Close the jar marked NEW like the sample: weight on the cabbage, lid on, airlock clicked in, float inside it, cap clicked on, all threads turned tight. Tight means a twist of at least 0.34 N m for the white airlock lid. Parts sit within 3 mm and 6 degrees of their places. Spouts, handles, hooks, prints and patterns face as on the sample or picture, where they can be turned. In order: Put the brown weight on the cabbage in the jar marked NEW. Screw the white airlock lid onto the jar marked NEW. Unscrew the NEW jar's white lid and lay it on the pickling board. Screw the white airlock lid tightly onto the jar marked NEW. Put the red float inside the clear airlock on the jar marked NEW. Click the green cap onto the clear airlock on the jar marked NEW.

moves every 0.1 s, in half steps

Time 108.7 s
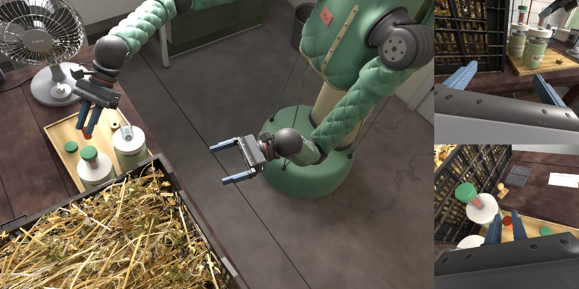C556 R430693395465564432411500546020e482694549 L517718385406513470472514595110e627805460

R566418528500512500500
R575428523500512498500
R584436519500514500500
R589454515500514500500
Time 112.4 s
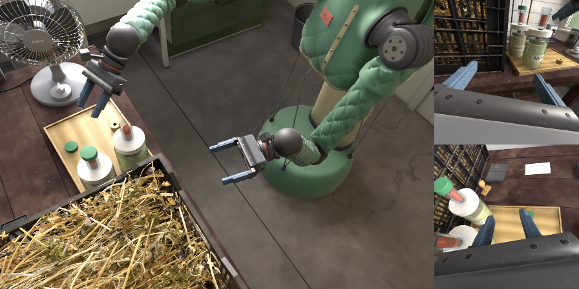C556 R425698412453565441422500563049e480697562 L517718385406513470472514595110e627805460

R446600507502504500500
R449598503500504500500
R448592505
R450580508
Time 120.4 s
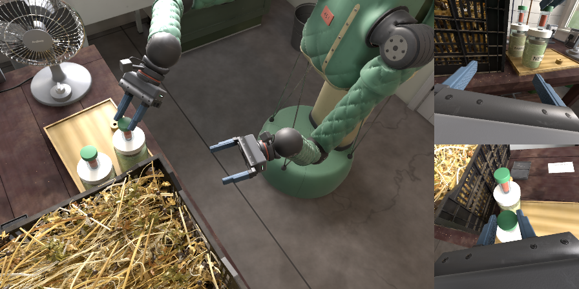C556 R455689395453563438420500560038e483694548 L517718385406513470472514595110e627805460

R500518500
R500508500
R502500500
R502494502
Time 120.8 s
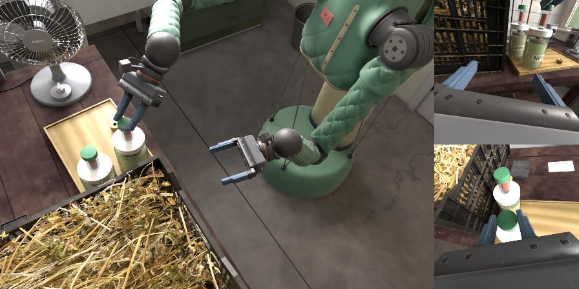C556 R455689395454564439420500560038e483694548 L517718384406514470472514595110e627805460

R504494503
hold
hold
hold
R502494502500500498518
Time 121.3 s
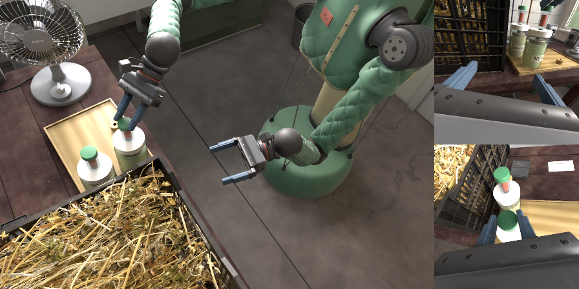C556 R455689395454565439420500560038e483693548 L517718385406513470472514595110e627805460

hold
hold
R504494503
R503496505
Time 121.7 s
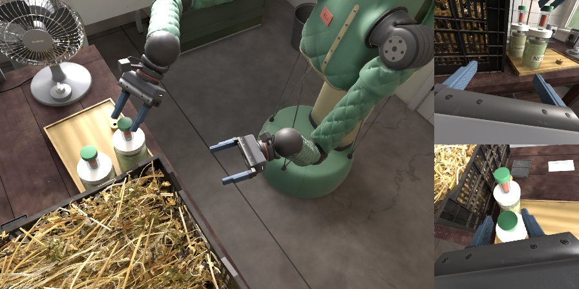C556 R455688395455565439420500560056e483693548 L517718385406513470472514595110e627805460

R508484512e498490502
R518470523e495488515
R531454544
R545450558500498500540
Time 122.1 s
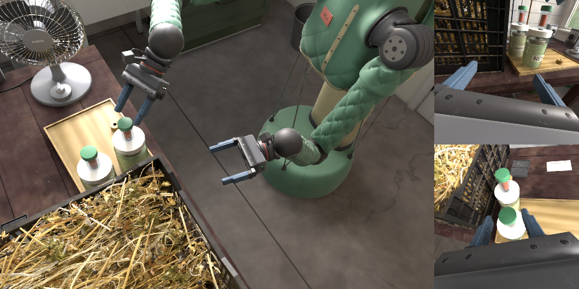C556 R459683400455565439420500560056e481690552 L517718384406513470472514595110e627805460

R548448565500498500540
R544456560500500500540
R535466547502500500533
R525478531
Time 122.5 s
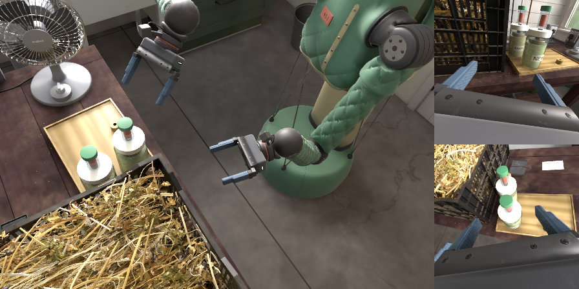C556 R467674412455565439420500560110e479687560 L517718385406513470472514595110e627805460

R514488515
hold
hold
hold
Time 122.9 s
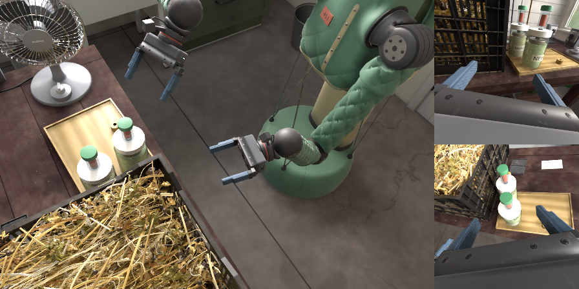C556 R469673414455566439420500559110e479687561 L517718385406513470472514595110e627805460

R502496502
hold
hold
hold
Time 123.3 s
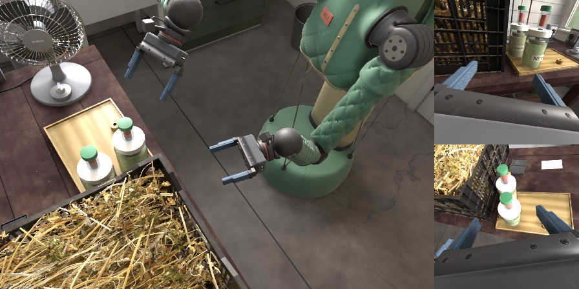C556 R469673414455566439420500559110e479687561 L517718385406513470472514595110e627805460

hold
hold
hold
hold
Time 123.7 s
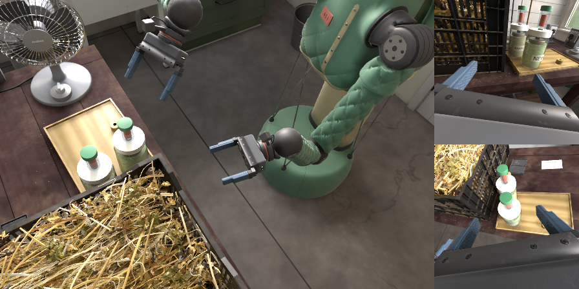C556 R469673414455566439420500559110e479687561 L517718385406513470472514595110e627805460

done
